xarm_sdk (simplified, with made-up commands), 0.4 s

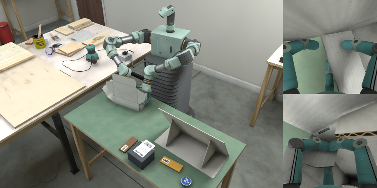R 578 -135 14, 31 -7 -95, -47 86 -21, 0, tips 0 -8 128, 5 1 127, -11 -1 138. L 571 53 60, 54 -3 -84, 16 -98 13, 52, tips 0 34 134, 28 -17 134, -29 -18 135. Base. Camera 1721 837 1236, -65 -44 -62, -53 85 -4
right.set_servo_cartesian([577.9, -135.4, 14.0, -167.4, 13.4, -148.2])
right.set_gripper_position(1)
right.move_thumb(0.0, -8.3, 127.5)
right.move_index(4.6, 1.4, 127.3)
right.move_middle(-11.1, -0.7, 137.9)
left.set_servo_cartesian([571.5, 53.0, 60.0, 171.0, -31.3, 14.2])
left.set_gripper_position(309)
left.move_thumb(0.0, 34.4, 133.8)
left.move_index(28.2, -16.7, 134.0)
left.move_middle(-29.1, -18.1, 135.1)
base.move(0.0, 0.0, 0.0)

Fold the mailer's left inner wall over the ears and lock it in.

right.set_servo_cartesian([576.4, -138.5, 4.7, -167.7, 12.5, -148.6])
right.set_gripper_position(79)
right.move_thumb(0.0, 4.8, 119.1)
right.move_index(-11.2, -6.9, 111.7)
right.move_middle(23.4, -13.3, 100.8)
left.set_servo_cartesian([572.2, 54.1, 45.4, 174.0, -31.9, 12.2])
left.set_gripper_position(249)
left.move_thumb(0.0, 30.3, 134.9)
left.move_index(22.8, -13.0, 131.3)
left.move_middle(-23.7, -13.4, 132.3)
